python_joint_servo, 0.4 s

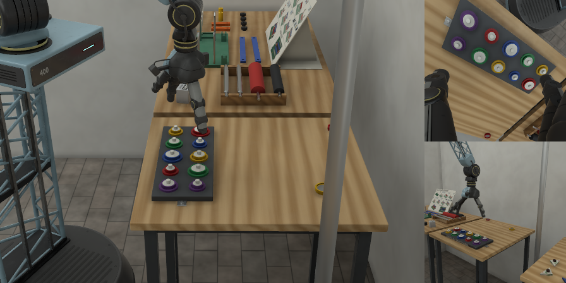R joints 26 28 33 125 -22 36 -123, 568 30 194, -5 4 -100, -82 56 6, 152, tips 0 -93 176, 30 125 157, 0 91 178, -30 125 157. Torso joints 619. Camera 1299 -1281 934, -39 78 -49, 90 44 0
arm.servo_j([0.447, 0.496, 0.575, 2.174, -0.388, 0.622, -2.140])
arm.gripper.move(0.152)
arm.move_thumb(0.000, -0.093, 0.176)
arm.move_index(0.030, 0.125, 0.157)
arm.move_middle(0.000, 0.091, 0.178)
arm.move_ring(-0.030, 0.125, 0.157)
torso.move(0.619)

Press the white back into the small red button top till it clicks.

finish()
